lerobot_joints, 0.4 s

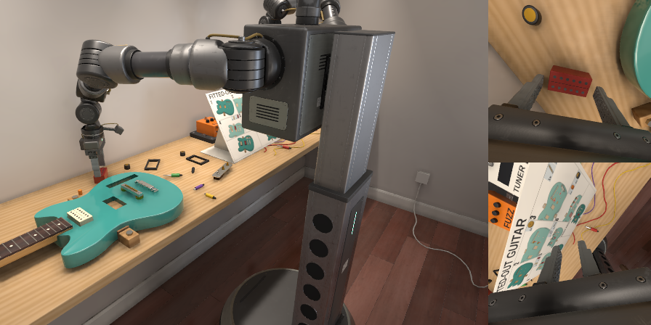R joints 138 52 -124 130 -76 25 -149, 400 -350 310, 0 0 -100, -74 -67 0, 28. L joints 89 25 -123 58 -61 17 -2, 635 347 46, 0 0 -100, -77 63 0, 82. Torso joints 745. Base. Camera -387 849 560, 54 -72 -43, -79 -61 3
{"right_j1.pos": 137.6, "right_j2.pos": 51.9, "right_j3.pos": -123.8, "right_j4.pos": 130.4, "right_j5.pos": -76.2, "right_j6.pos": 24.6, "right_j7.pos": -149.3, "right_grip.pos": 25, "left_j1.pos": 89.4, "left_j2.pos": 25.4, "left_j3.pos": -123.4, "left_j4.pos": 57.6, "left_j5.pos": -60.5, "left_j6.pos": 16.9, "left_j7.pos": -2.5, "left_grip.pos": 75, "t1.pos": 744.5, "forward.pos": 0.0, "left.pos": 0.0, "turn_left.pos": 0.0}

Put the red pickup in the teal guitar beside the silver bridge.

{"right_j1.pos": 137.6, "right_j2.pos": 52.0, "right_j3.pos": -123.9, "right_j4.pos": 130.5, "right_j5.pos": -76.2, "right_j6.pos": 24.6, "right_j7.pos": -149.4, "right_grip.pos": 25, "left_j1.pos": 87.7, "left_j2.pos": 24.9, "left_j3.pos": -123.5, "left_j4.pos": 56.2, "left_j5.pos": -59.3, "left_j6.pos": 16.5, "left_j7.pos": -2.8, "left_grip.pos": 75, "t1.pos": 744.6, "forward.pos": 0.0, "left.pos": 0.0, "turn_left.pos": 0.0}
